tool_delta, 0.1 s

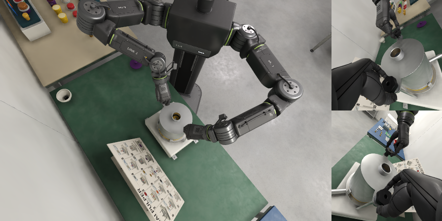R 56 817 369, 0 100 1, 31 1 -95, 25, tips 10 12 104, 12 61 105, 5 38 52, -8 35 47, -18 35 43. L 173 816 209, 0 100 0, 96 0 -29, 23, tips 11 -15 105, 12 -64 106, 5 -38 53, -8 -35 47, -18 -35 43. Base. Camera 1844, 7 93 36, 100 -7 0

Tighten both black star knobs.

R500500500500499446504t501497500i501503500m500500500r500500500l500500500 L500500500500499446504t501504500i501497500m500501504r500501502l500501503 B500500500
